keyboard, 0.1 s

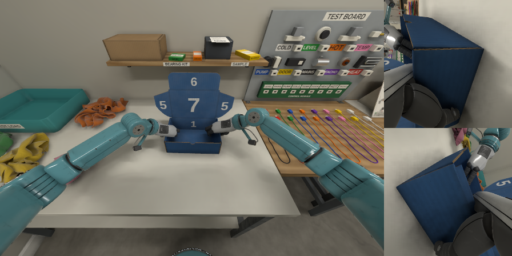R 116 466 437, -8 90 43, -99 -11 3, 25, tips 15 31 123, 21 72 125, 4 70 125. L -109 463 445, -6 75 66, -100 -8 -1, 4, tips 15 -39 123, 21 -58 124, 5 -58 124. Base. Head 0 44. Camera 1287, 0 69 72, 100 0 0

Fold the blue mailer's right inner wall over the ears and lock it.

R> d2 j1 x18 thumb 0 2 -1 index 0 -2 -1 middle 0 -2 -1 L> x4
